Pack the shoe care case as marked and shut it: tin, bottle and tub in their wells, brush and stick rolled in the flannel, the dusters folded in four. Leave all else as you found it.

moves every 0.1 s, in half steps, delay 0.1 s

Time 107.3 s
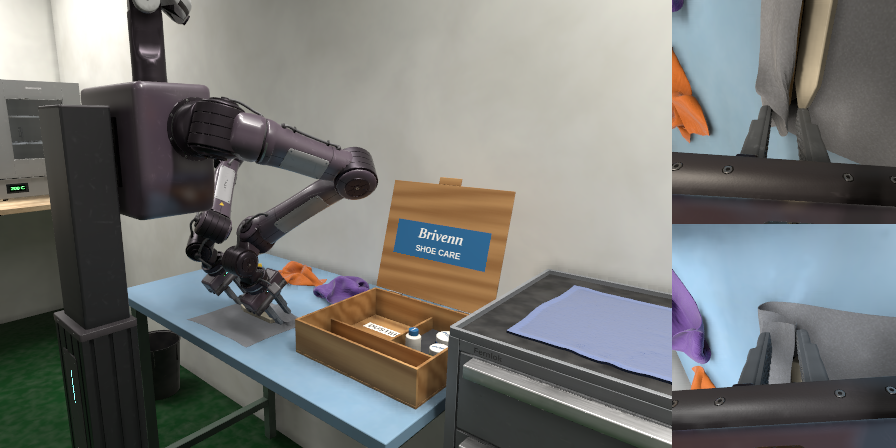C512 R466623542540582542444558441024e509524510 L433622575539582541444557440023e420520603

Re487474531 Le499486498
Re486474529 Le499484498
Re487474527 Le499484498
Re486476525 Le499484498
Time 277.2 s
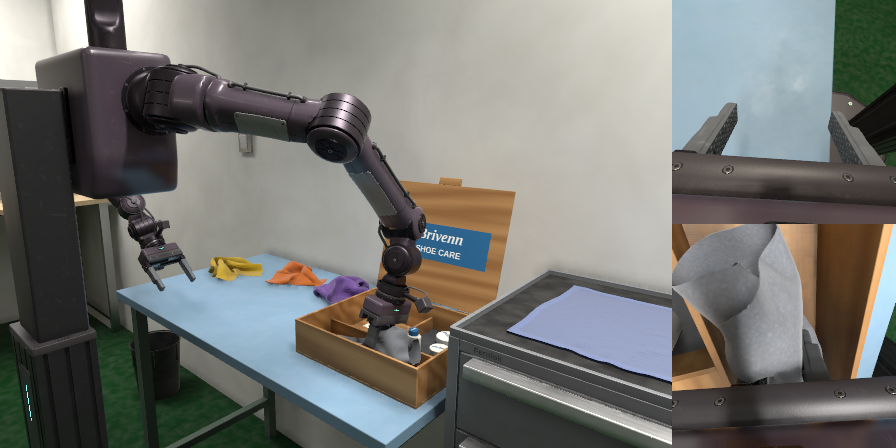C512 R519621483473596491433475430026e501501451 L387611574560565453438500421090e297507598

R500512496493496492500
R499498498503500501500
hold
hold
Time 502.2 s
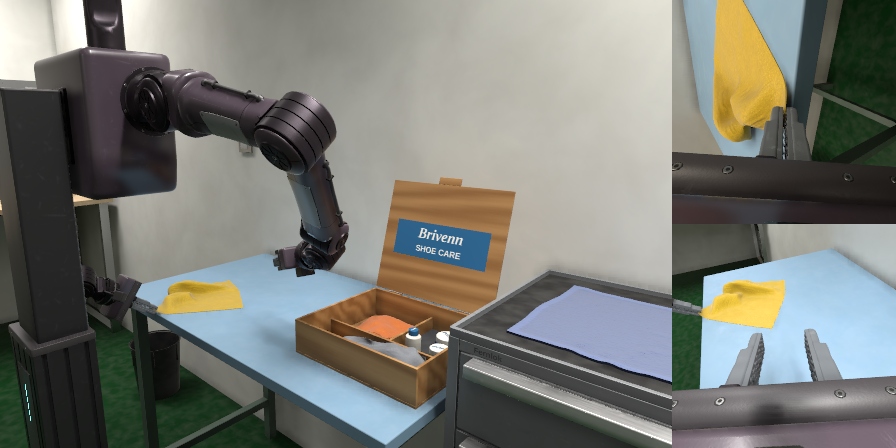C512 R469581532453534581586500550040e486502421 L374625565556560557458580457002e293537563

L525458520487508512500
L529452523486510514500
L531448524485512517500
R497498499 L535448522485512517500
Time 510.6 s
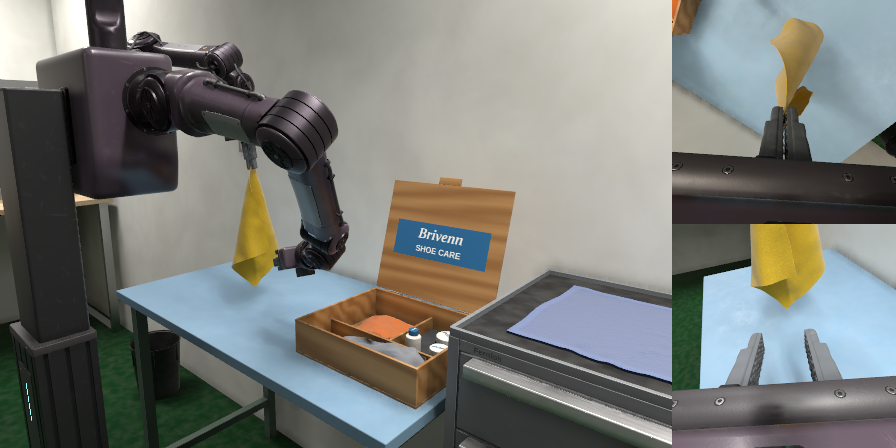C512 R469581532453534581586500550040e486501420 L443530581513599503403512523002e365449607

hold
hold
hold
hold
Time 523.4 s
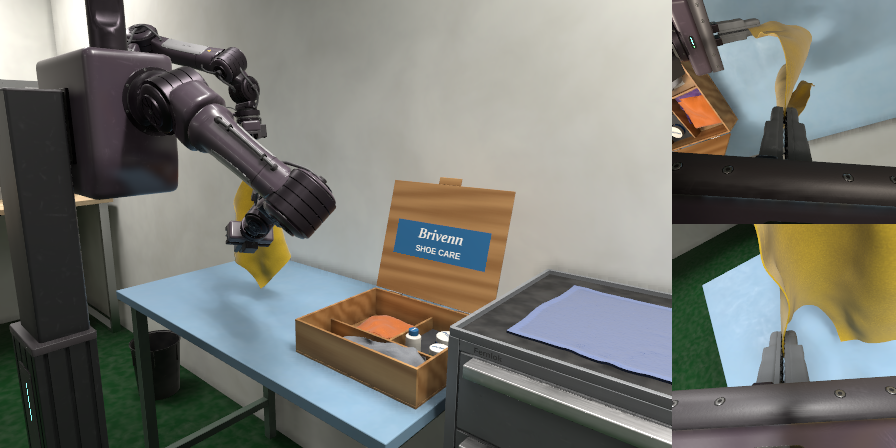C512 R434581560458558569590519539002e486529441 L443531584510599493468510594002e364444604

R494490485474506500500 L497504503502490499500e505498496
R493488483474506500500 L499504503502490499500
R491488484476506499500 L496504502502490499500
R492490486476506499500 L496504502502490499500
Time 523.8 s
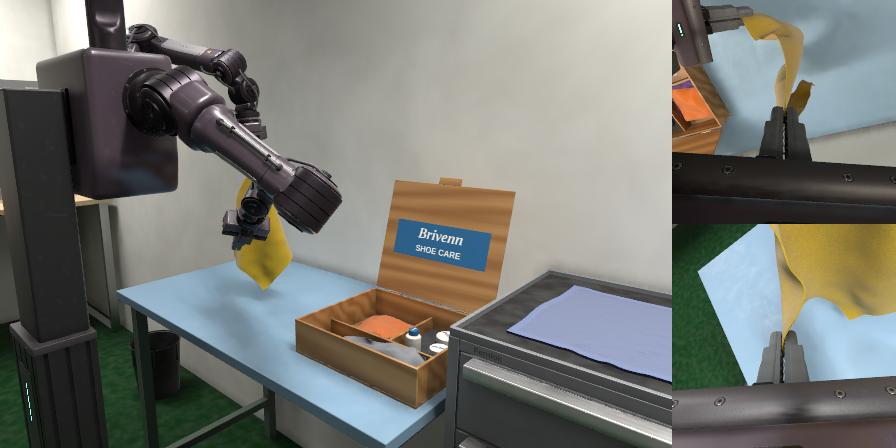C512 R433579557461571559592525530002e489529446 L443532584511599495461509592002e364444604

R488488487476506499500 L498504501502490499500
R488488487476508499500 L498504501500490500500
R488488487476512499500 L498504501497492499500
R486488486478514500500 L498506501497492499500
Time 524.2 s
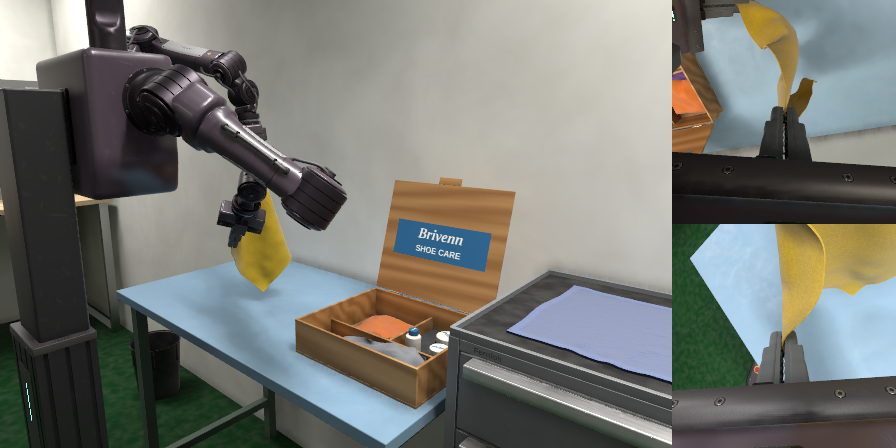C512 R431576554465581547594530519002e491530457 L444534585512599496455509589002e364445605

R486488486478514500500 L498506501496492500500
R486486486478514500500e513486559 L499504498496492500500
R487486488478514500500e519472563 L499506498496492500500
R486486486478514500500e517468564 L500506500496492500500
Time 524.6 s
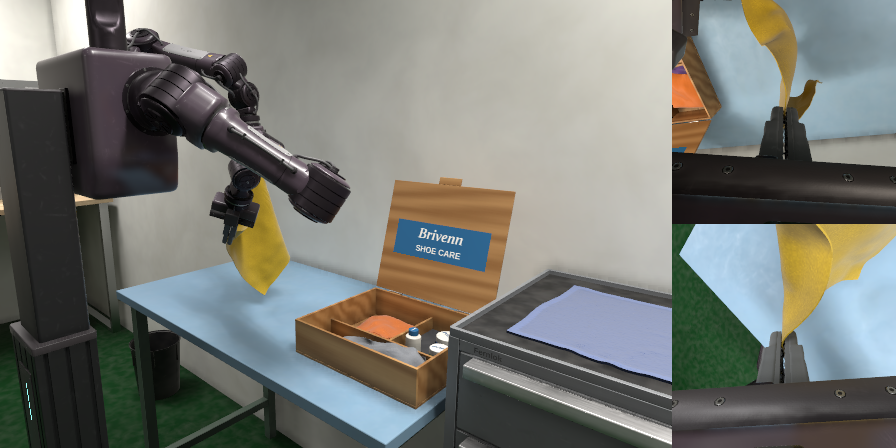C512 R429574552469587539595531506002e492529465 L444535585512599494450512586002e364446606

R485484484478514500500e515466563 L500506500496492500500
R485484484478514500500e512464562 L499506498496492500500
R483484485478514500500e509464559 L499508498497492497500
R482484483478514500500e508454557 L499508498497492497500
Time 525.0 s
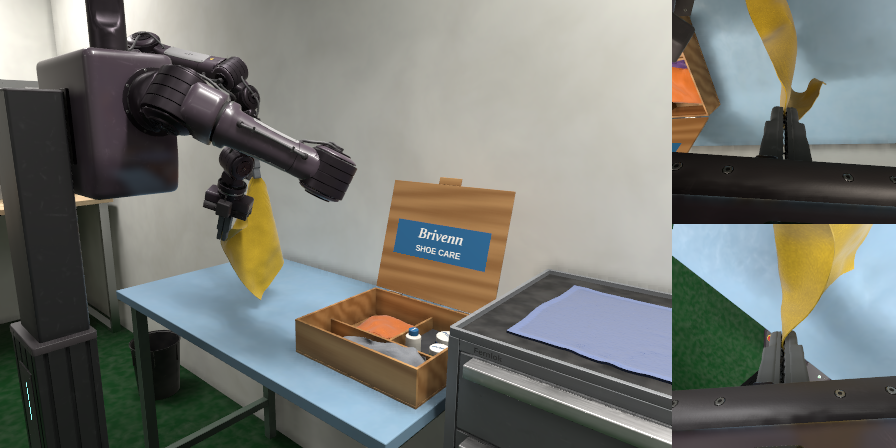C512 R426571549472592527595531491002e496522479 L444537585513599491445515582002e364448607

R482484483478514500500e509444555 L499508498496492500500
R484484483478516500500e507442549 L499510498496494500500
R484484481478516500500e501448545 L501512497496494500500
R482484482478514500500e499452541 L501512497496492500500
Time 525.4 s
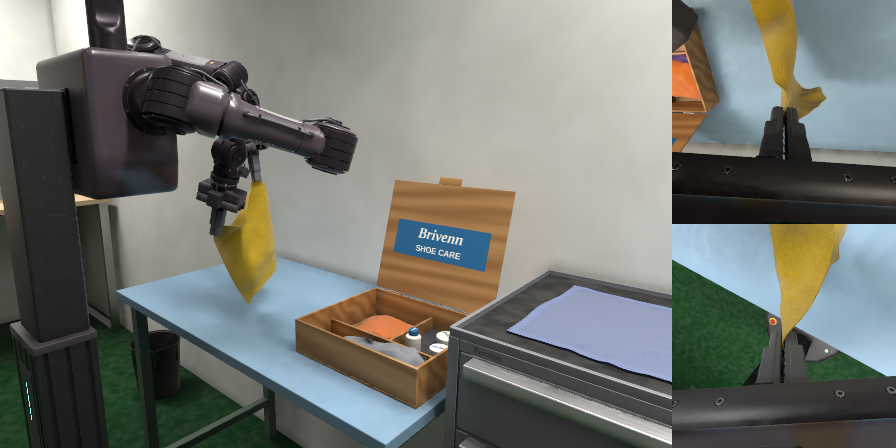C512 R423567545475596515593528475002e497511491 L445539585514598488441518578002e363450609

R481486480480514499500e496454538 L501512497496492500500
R480484478480514499500e493460535 L500512496496492500500
R478484479482516499500e491464532 L500514494497492499500
R476486477484518498500e490462530 L499518492497492497500
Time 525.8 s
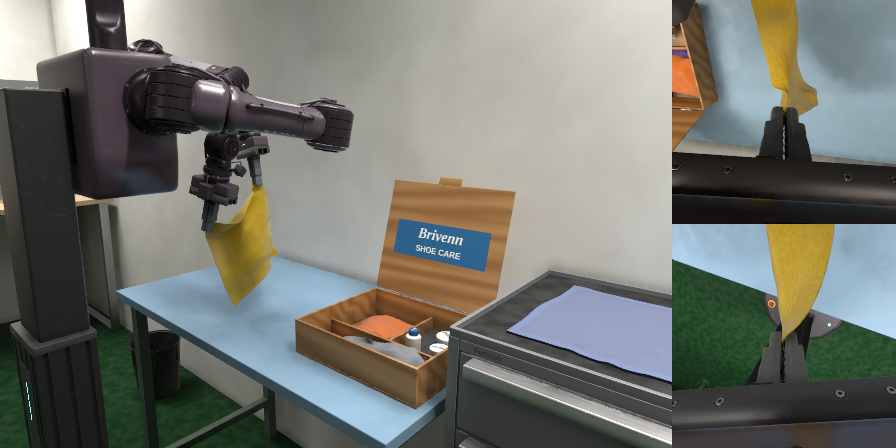C512 R419564541476597503589523461002e496500500 L445542585515598486436521574002e363453610

R471486477488520496500e489458531 L496524484497494497500
R467486477490522496500e485458532 L493528477497494499500
R462484476491524495500e479460534 L494532470497494499500
R461486477491524495500e476462538 L493536466495494498500
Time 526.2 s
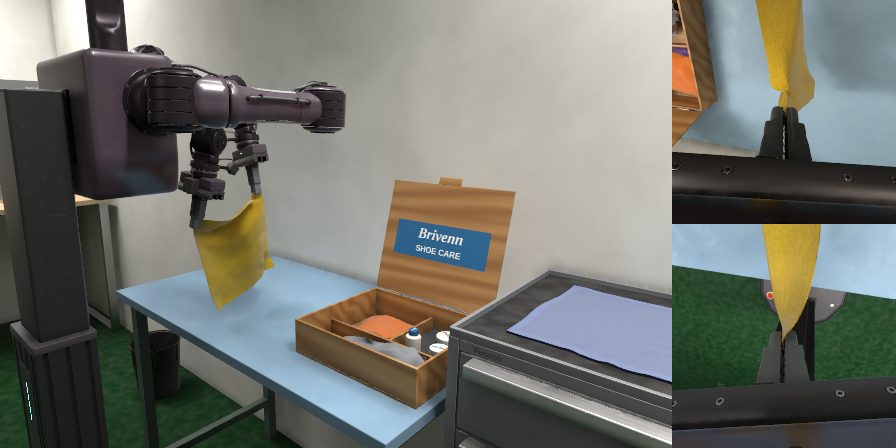C512 R411561536480598497581515443002e492489510 L444549581517597484432523570002e364457612

R463488478492520497500e476460531 L492536464497494497500
R466490481492518497500e475458528 L492534469497496499500
R474492485495514498500e480468519 L492524475497496499500
R482492488496508500500e485480510 L494516479
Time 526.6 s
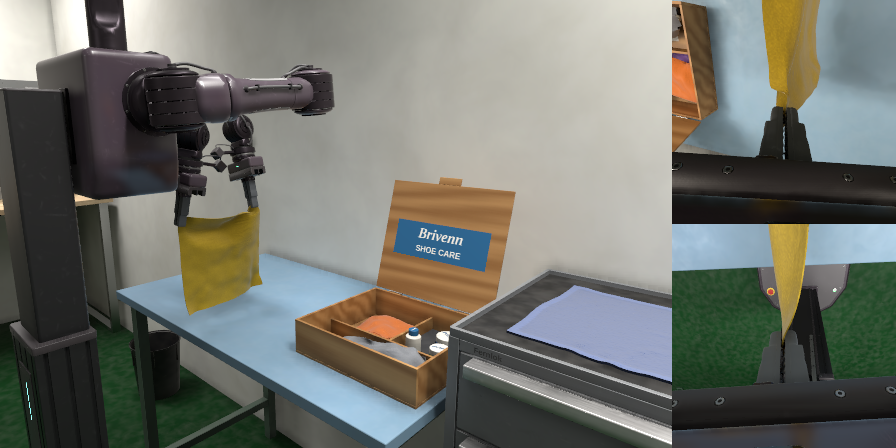C512 R404559532482598494573510433002e487482516 L443556575519597482430526567002e365461613

R491496493497504499500
hold
L499498498
hold
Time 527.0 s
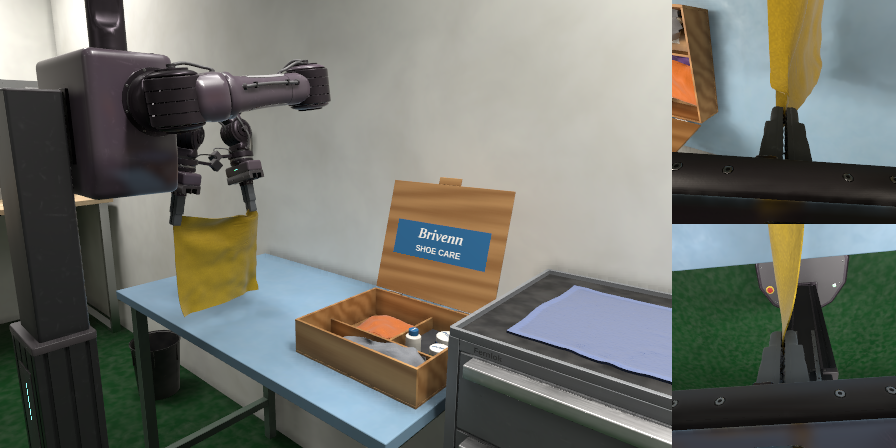C512 R403558531482598493572508431002e485479518 L442558573519596482430526566002e366462614

hold
hold
R500498496 L500498496
hold
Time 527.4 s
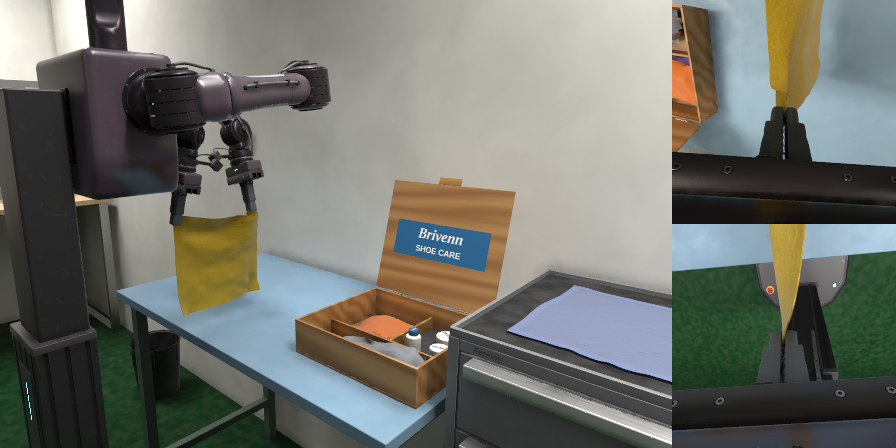C512 R403558531482598493572508431002e485479518 L442558573519596482430526566002e366462614

hold
R498500496
hold
hold
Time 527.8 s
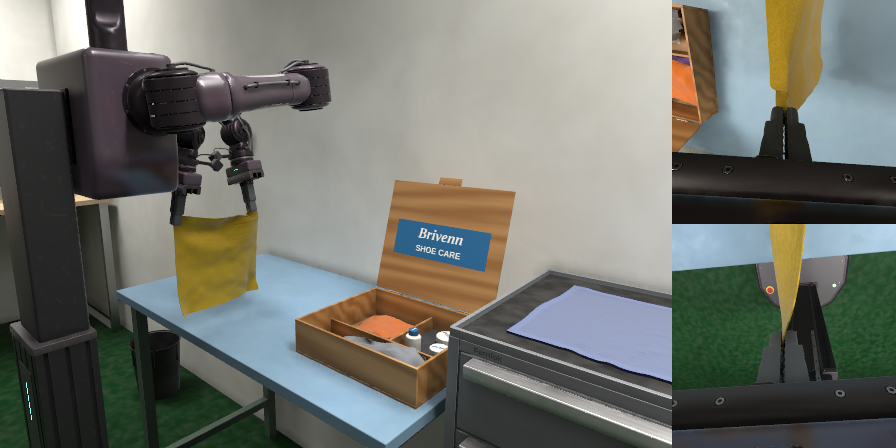C512 R403558531482598493572508431002e485479518 L443558573519596482430526566002e366462614

hold
hold
hold
hold
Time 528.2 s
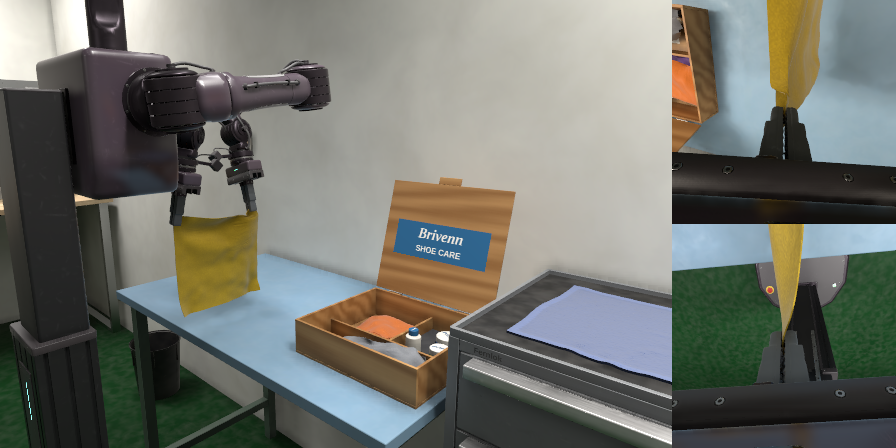C512 R403558531482598493572508431002e485479518 L443558573519596482430526566002e366462614

hold
hold
hold
hold
R498506496502502504500e511502489 L498508496501500502500
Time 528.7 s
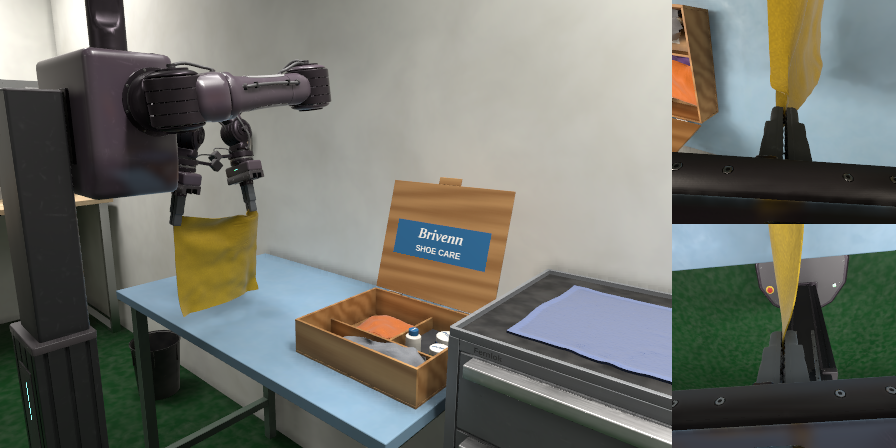C512 R403558531482598493572508431002e485479518 L443558573519596482430526566002e366462614

R498516494500502506500e517502484 L498518496503500503500
R501524491500502511500e518514475 L501528493506500504500
R501530491499502513500 L503536490507500508500
R504532488500504515500 L504538490508500510500
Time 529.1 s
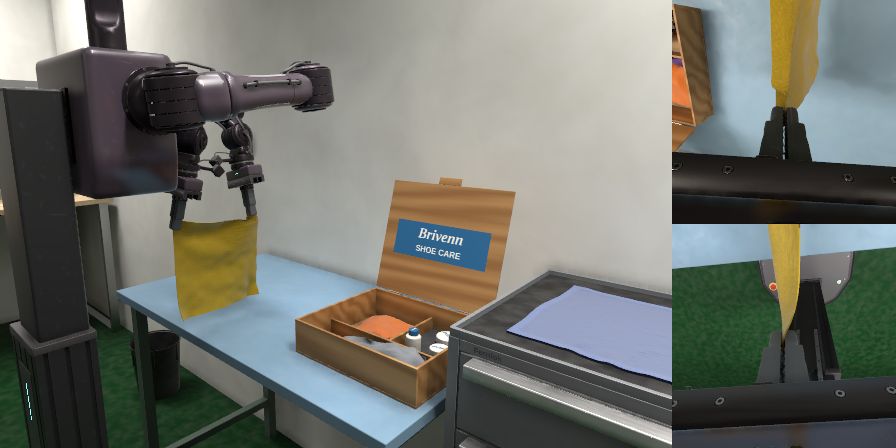C512 R403562531478597494570512430002e487481515 L442562572517597484429523567002e370463613

R507534486500504517500 L507536486508500510500
R513530480503502512500 L513532480507500506500
R520526475503502507500 L520526475506500504500
R523520471504502505500 L523520471506500504500
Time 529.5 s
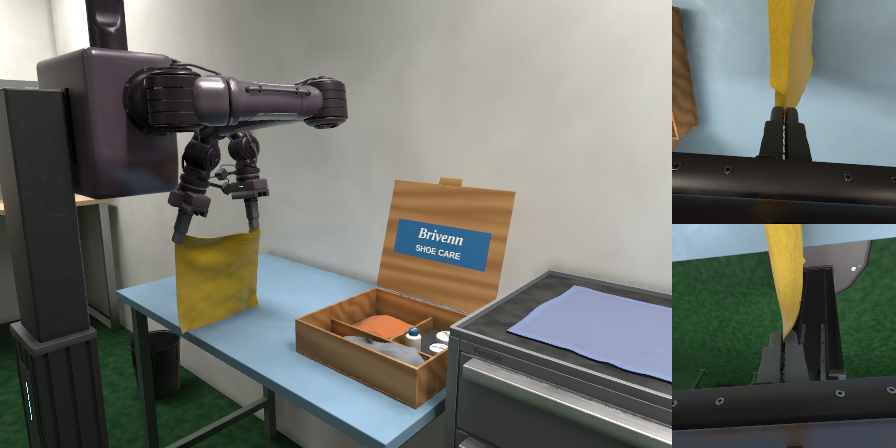C512 R406570527466594495567520429002e496490503 L445571569510599490428514568002e383467608

R527516470503502503500 L527514470
R528516469503502503500 L528514469503500503500
R527516470503502503500 L529514471503500503500
R527518470 L527516470503500503500e545510467
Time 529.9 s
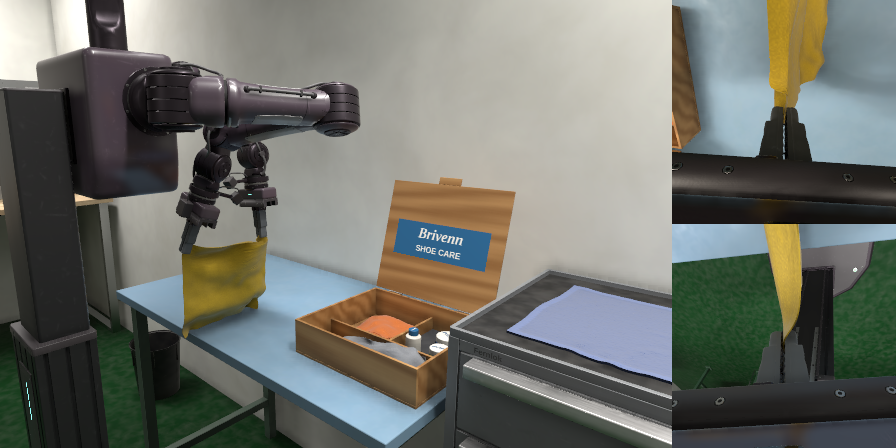C512 R412574521463593498565524428002e502493488 L452575563507600493428510569002e393470602

R527520472501500502500 L527518470e539510469
R525518471 L527518472
R525518471 L525518472
R527520472 L525520472
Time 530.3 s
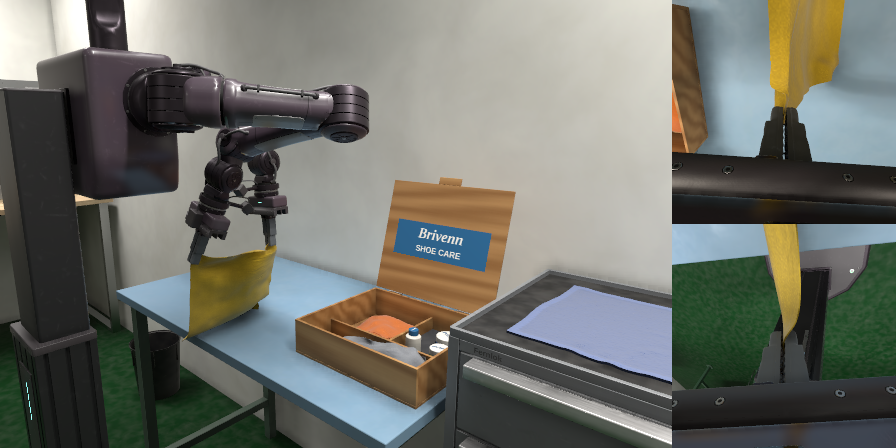C512 R418578514462592499565526428002e504494475 L459579556506600494428508569002e402473596

R525520472 L525520472
R525522472499500498500e500498452 L525522472499498498500
R525524472498500496500 L525522472498498496500
R524526475496500495500 L524524473496500495500
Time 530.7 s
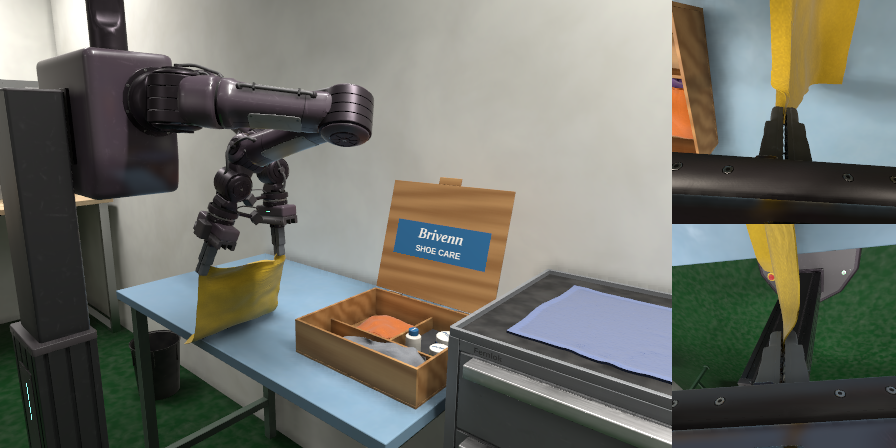C512 R424582508462593499565525428002e504495466 L464584550506600494428509568002e406477591

R522528474494498496500 L523526476495500493500
R523530476495498493500 L521530478495500493500
R523530476495498493500 L521530478495500493500
R520526479496498495500 L520526479495500493500
